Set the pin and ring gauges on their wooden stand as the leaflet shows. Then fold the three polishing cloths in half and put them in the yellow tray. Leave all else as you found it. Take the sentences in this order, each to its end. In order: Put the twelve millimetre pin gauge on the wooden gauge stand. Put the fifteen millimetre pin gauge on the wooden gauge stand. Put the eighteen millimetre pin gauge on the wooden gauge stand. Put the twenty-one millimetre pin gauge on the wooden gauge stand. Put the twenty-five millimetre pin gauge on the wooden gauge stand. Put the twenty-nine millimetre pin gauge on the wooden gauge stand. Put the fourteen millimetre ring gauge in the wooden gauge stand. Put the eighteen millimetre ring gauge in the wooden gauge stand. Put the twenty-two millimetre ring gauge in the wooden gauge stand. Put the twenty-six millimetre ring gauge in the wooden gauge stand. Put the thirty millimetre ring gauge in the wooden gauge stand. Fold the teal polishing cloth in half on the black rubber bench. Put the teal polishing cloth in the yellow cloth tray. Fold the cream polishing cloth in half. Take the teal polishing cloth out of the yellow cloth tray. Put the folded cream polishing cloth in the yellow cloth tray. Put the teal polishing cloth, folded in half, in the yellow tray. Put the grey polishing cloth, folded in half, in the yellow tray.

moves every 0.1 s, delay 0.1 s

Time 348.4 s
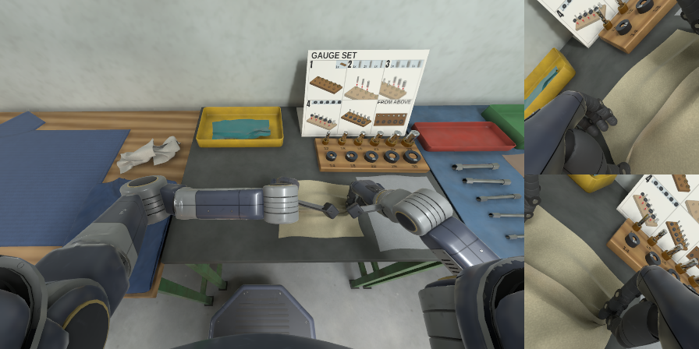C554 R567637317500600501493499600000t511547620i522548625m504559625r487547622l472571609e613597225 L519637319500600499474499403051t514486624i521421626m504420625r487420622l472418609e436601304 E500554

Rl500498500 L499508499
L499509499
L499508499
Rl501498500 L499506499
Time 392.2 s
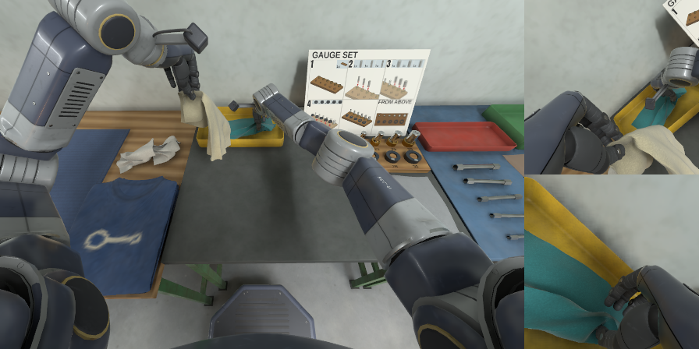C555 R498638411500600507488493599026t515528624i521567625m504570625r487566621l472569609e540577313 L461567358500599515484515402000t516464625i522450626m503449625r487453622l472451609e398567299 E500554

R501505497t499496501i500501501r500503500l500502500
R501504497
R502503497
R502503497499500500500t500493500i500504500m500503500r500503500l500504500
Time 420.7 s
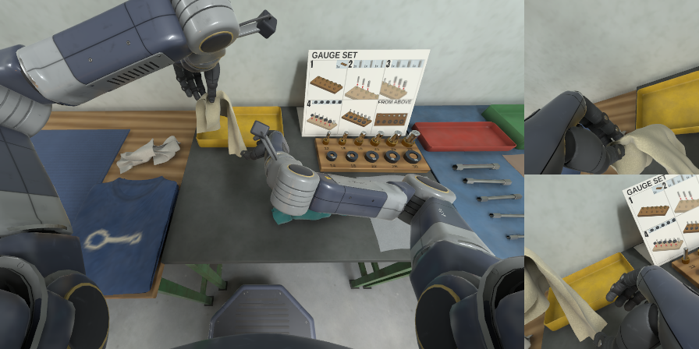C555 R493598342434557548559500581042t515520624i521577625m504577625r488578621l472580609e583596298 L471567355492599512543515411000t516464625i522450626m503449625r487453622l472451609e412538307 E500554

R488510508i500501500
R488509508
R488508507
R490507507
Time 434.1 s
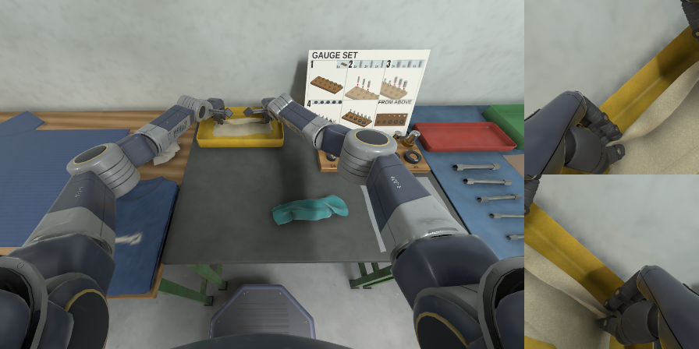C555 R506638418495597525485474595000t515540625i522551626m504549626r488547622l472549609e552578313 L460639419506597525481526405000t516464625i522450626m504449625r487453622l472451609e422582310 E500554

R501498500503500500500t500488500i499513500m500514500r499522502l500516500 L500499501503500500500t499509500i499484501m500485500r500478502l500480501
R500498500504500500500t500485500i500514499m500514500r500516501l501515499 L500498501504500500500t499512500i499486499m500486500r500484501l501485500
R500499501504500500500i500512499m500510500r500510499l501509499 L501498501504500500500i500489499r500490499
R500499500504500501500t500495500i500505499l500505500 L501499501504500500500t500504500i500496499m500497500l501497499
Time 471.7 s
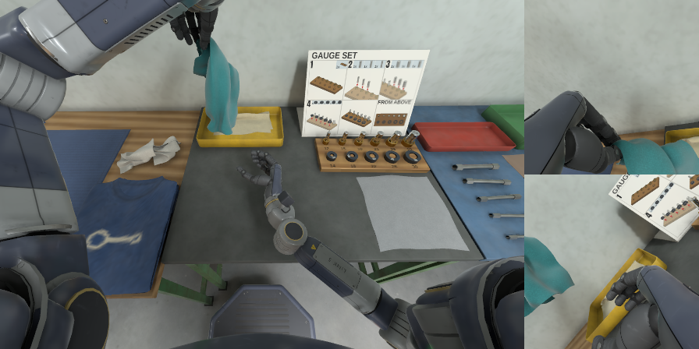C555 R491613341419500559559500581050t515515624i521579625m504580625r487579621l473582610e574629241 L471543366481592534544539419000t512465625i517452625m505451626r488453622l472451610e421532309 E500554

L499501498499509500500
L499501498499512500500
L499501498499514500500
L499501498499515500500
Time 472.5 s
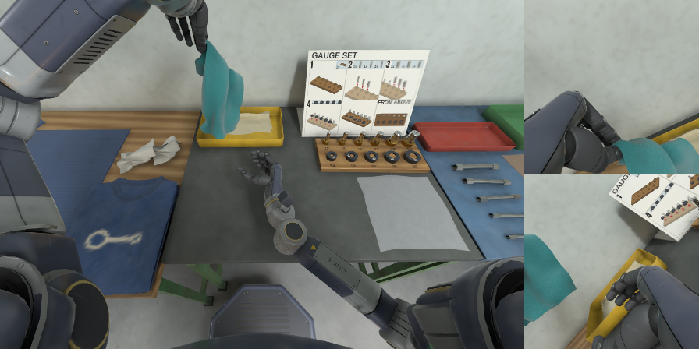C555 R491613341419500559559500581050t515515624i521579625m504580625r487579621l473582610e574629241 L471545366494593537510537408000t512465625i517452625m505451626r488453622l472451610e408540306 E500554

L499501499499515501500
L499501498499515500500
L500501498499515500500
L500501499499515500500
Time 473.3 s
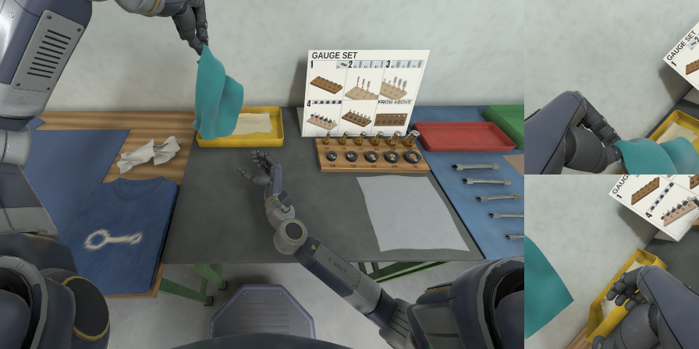C555 R491613341419500559559500581050t515515624i521579625m504580625r487579621l473582610e574629241 L471546366510594533467534412000t512465625i517452625m505451626r488453622l472451610e398552301 E500554

L500501498499515500500
L500501499499515500500
L499501499499515500500
L500502499499515500500
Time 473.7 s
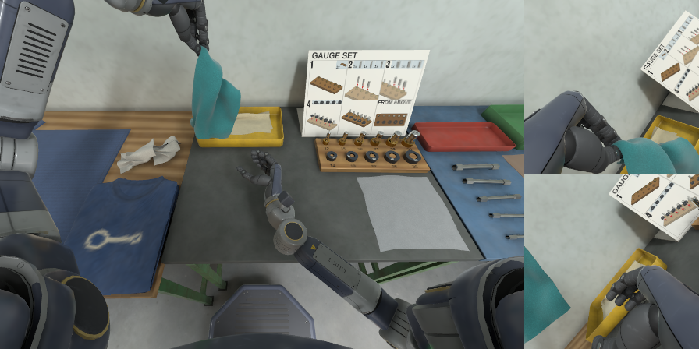C555 R491613341419500559559500581050t515515624i521579625m504580625r487579621l473582610e574629241 L471547365516595528448532421000t512465625i517452625m505451626r488453622l472451610e397557300 E500554

L500502499499515500500
L500501499499515500500
L500501499499515500500e504504503
L501502499499515501500
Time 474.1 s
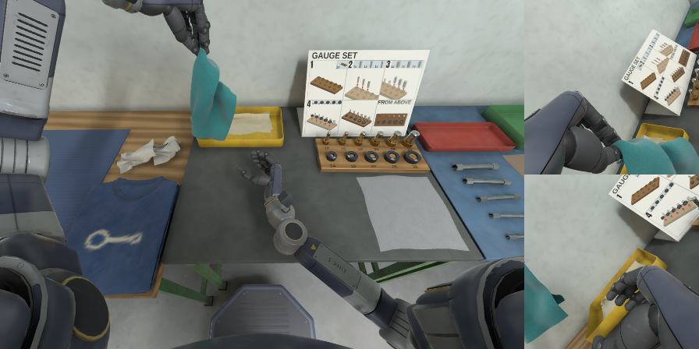C555 R491613341419500559559500581050t515515624i521579625m504580625r487579621l473582610e574629241 L470548365522595522431531435000t512465625i517452625m505451626r488453622l472451610e399561301 E500554

L501501498500514501500
L501501498500513500500
L500501499499510500500
L500500499499507500500
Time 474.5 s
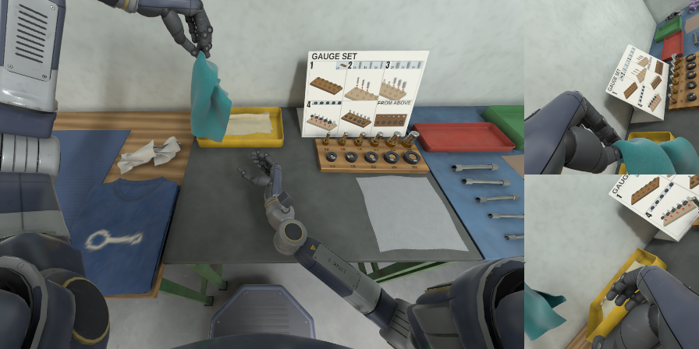C555 R491614341419500559559500581050t515515624i521579625m504580625r487579621l473582610e575629241 L471550365526595517419531450000t512465625i517452625m505451626r488453622l472451610e401563303 E500554

L501499499500504500500
hold
hold
L500500498
hold
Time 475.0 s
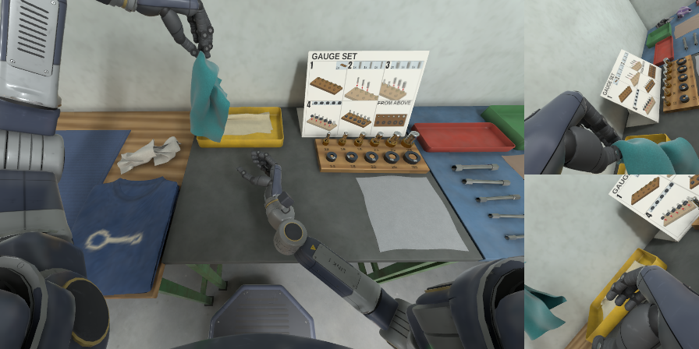C555 R491614341419500559559500581050t515515624i521579625m504580625r487579621l473582610e575629241 L471550365526595515416530454000t512465625i517452625m505451626r488453622l472451610e402563304 E500554

hold
hold
L501499499
hold
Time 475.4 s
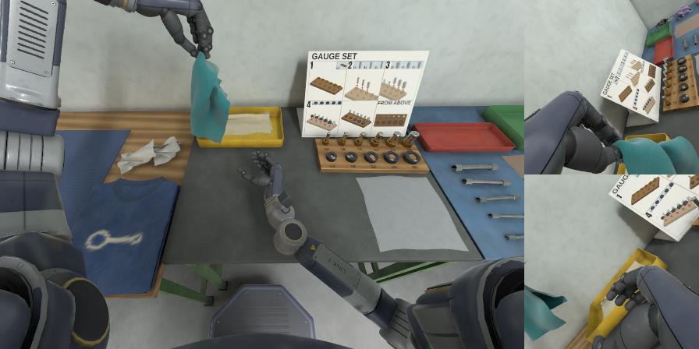C555 R491614341419500559559500581050t515515624i521579625m504580625r487579621l473582610e575629241 L470550365526595515417530454000t512465625i517452625m505451626r488453622l472451610e402563304 E500554

hold
hold
hold
hold
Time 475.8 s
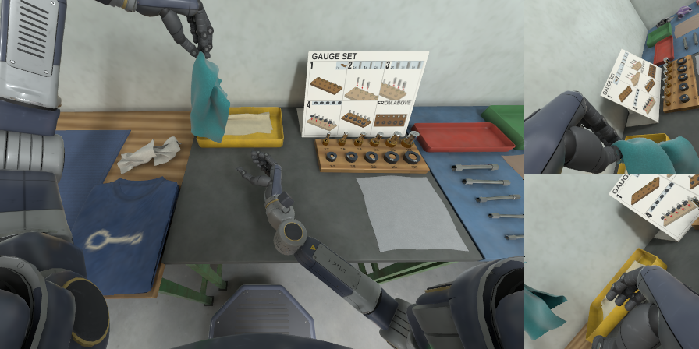C555 R491614341419500559559500581050t515515624i521579625m504580625r487579621l473582610e575629241 L470550365526595515417530454000t512465625i517452625m505451626r488453622l472451610e402563304 E500554

hold
hold
hold
hold
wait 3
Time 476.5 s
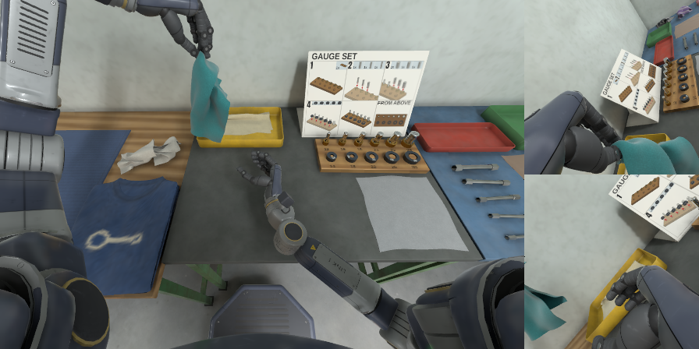C555 R491614341419500559559500581050t515515624i521579625m504580625r487579621l473582610e575629241 L470550365526595515417530454000t512465625i517452625m505451626r488453622l472451610e402563304 E500554

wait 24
R500497500500499500500t500502500r500499500l500498499
R498495501500498500500t500507500i500497500m500499500
R496493502499496499500t500501500i500498500m500498500e492506499
R496491503499496498500t500505500i500497500
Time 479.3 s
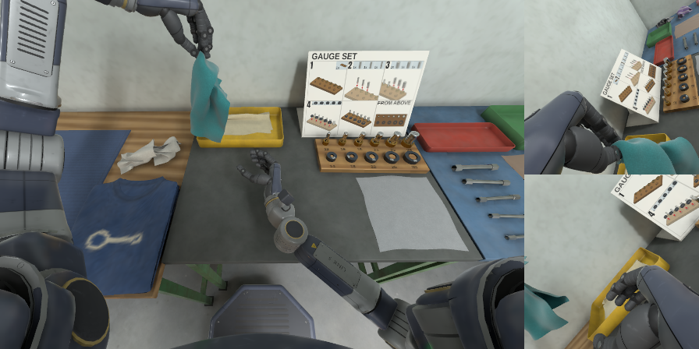C555 R490612341418501557557500582045t515519624i521578625m504579625r487579621l473580609e574629241 L470550365526595515417530454000t512465625i517452625m505451626r488453622l472451610e402563304 E500554

R495489504499495498500t500497500i500501500
R495488504499494498500i500501500
R495488504499494498500t500497500i500501500
R495489504499495498500
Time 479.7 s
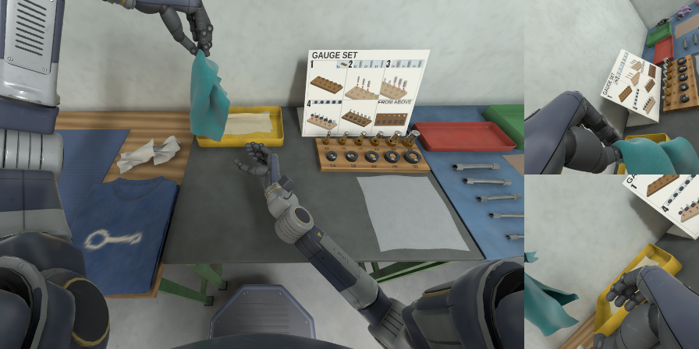C555 R488607343414504550550500586046t515517624i521577625m504578625r487579621l473580609e570631242 L471549365526595515417530454000t512465625i517452625m505451626r488453622l472451610e402563304 E500554

R494490504499495498500e489502506
R493490504499494498500e492501509
R493492504499494498500e500499516
R492493504500495499500e506497523
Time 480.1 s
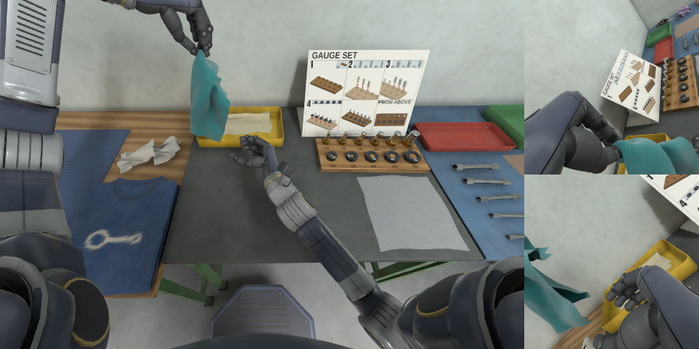C555 R484603345410508542542500591046t515517624i521577625m504578625r487579621l473580609e566632245 L471549365526595515417530454000t512465625i517452625m505451626r488453622l472451610e402563304 E500554

R490494505e504497523
R489494505e498497520
R488495504500500500500e496497518
R487497505e496497518
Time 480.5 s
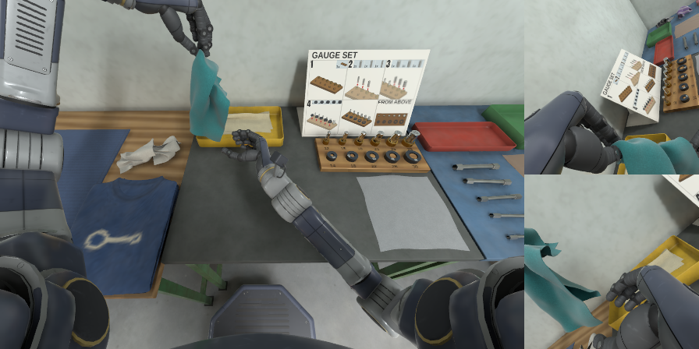C555 R479601348408508539539500592046t515517624i521577625m504578625r487579621l473580609e567630254 L470549365526595515417530454000t512465625i517452625m505451626r488453622l472451610e402563304 E500554

R486498505
R486499505
R487499505
R488499504
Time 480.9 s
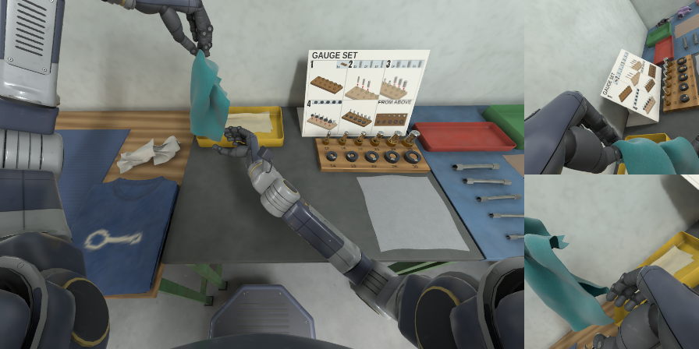C555 R473600351408509539539500592046t515517624i521577625m504578625r487579621l473580609e565629261 L470549365526595515417530454000t512465625i517452625m505451626r488453622l472451610e402563304 E500554

R490498503
R493498502
hold
R500500499
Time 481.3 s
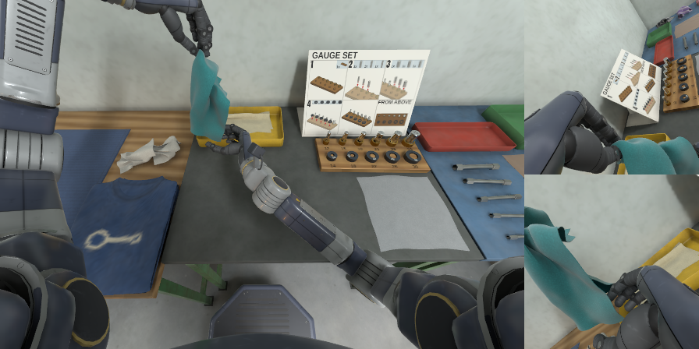C555 R469600353408508539539500592046t515517624i521577625m504578625r487579621l473580609e563628266 L470549365526595515417530454000t512465625i517452625m505451626r488453622l472451610e402563304 E500554

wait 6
Rt500501500m500499500l500498500
Rt500505500i500495500m500495500r500495500l500494500
Rl500494500
Rt500504500i500495500m500495500r500495500l500494500
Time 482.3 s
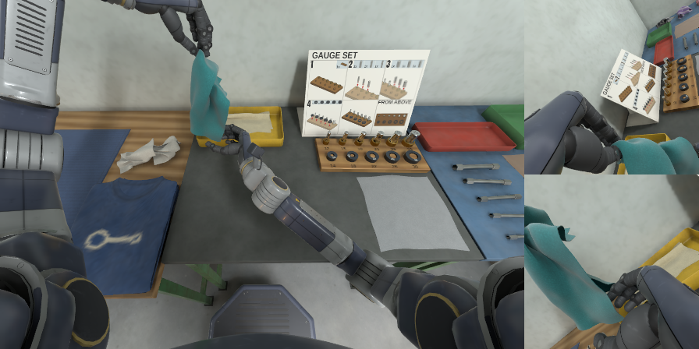C555 R469600353408509539539500592041t515519624i521575625m504575625r487576621l473576609e563628266 L470549365526595515417530454000t512465625i517452625m505451626r488453622l472451610e402563304 E500554

Rt500504500i500496500m500495500r500495500l500494500
Ri500496500m500495500r500495500l500494500
Rt500504500i500496500m500495500r500495500l500495500
Rt500504500i500496500m500495500r500495500l500496500
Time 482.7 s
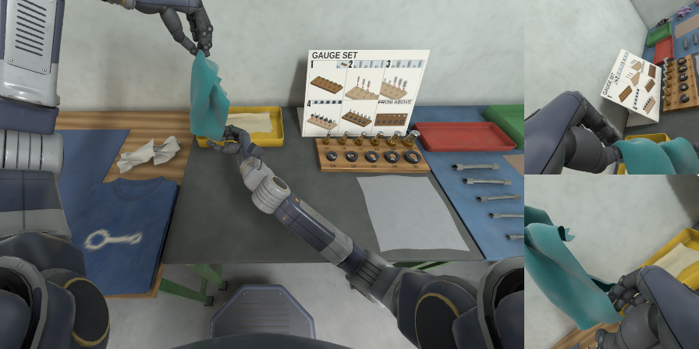C555 R469600353408509539539500592031t515523624i521569625m504569625r487570621l473569609e563628266 L470549365526595515417530454000t512465625i517452625m505451626r488453622l472451610e402563304 E500554

Rt500504500i500496500m500495500r500495500l500496500
Rt500504500i500496500m500495500r500495500l500496500
Rt500504500i500495500m500495500r500495500l500496500
Rt500505500i500495500m500495500r500495500l500496500
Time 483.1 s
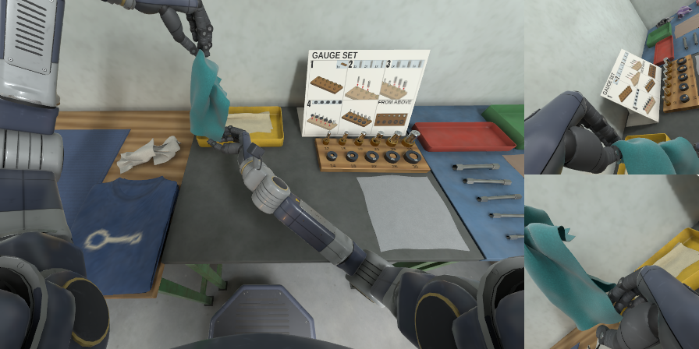C555 R469600353408509539539500592020t515528624i521564625m504562625r487563621l473564609e563628266 L470549365526595515417530454000t512465625i517452625m505451626r488453622l472451610e402563304 E500554

Rt500505500i500495500m500495500r500495500l500496500
Rt500505500i500495500m500495500r500495500l500496500
Rt500505500i500495500m500495500r500495500l500496500
Rt500505500i500495500m500495500r500495500l500496500
